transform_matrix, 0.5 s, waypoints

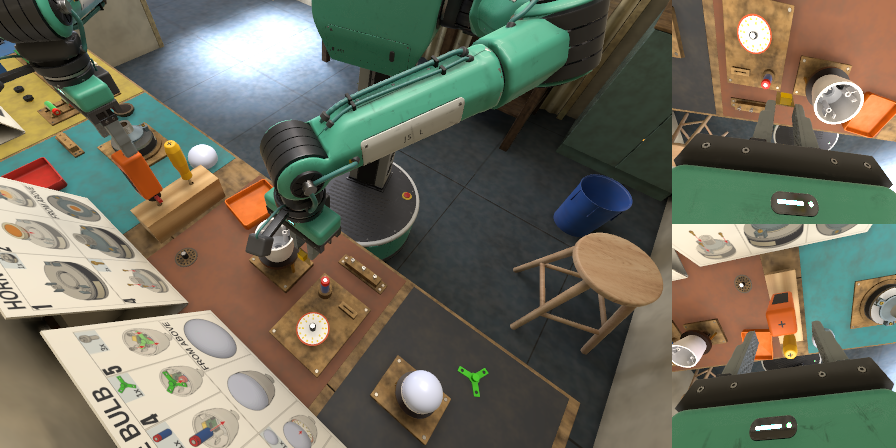R 717 -256 257, 0 1 -100, -25 -97 -1, 70. L 723 129 179, -2 1 -100, -26 -97 0, 23. Base. Camera 958 278 657, -52 -21 -83, -43 90 3
right matrix: 0.969 -0.246 -0.003 0.717 -0.246 -0.969 0.007 -0.256 -0.005 -0.006 -1.000 0.257; gripper: 0.070
left matrix: 0.965 -0.260 -0.022 0.723 -0.260 -0.966 0.007 0.129 -0.023 -0.001 -1.000 0.179; gripper: 0.023
base: 0.000 0.000 0.000

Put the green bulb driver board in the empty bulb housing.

right matrix: 0.969 -0.246 -0.003 0.717 -0.246 -0.969 0.006 -0.257 -0.005 -0.005 -1.000 0.256
left matrix: 0.961 -0.276 -0.001 0.714 -0.276 -0.961 0.002 0.044 -0.002 -0.002 -1.000 0.188; gripper: 0.000
